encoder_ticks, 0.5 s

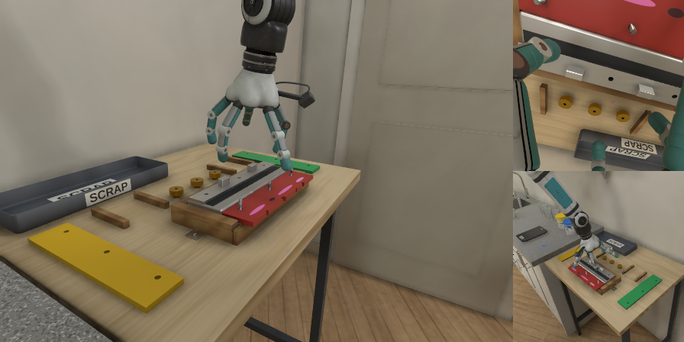R joints 31 44 109 -1 16 -62, 526 -281 110, 16 -10 -98, 84 53 8, 123, tips 0 -70 146, 113 -36 129, 40 55 146, -41 57 146, -113 -37 129. Torso joints 882. Base. Camera 396 293 258, 17 -93 -32, -98 -19 3
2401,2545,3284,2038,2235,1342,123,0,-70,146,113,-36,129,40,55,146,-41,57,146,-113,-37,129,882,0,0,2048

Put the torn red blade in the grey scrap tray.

2414,2527,3319,2018,2110,1903,87,0,-57,146,112,-37,130,27,37,146,-28,39,146,-112,-36,130,882,0,0,2048
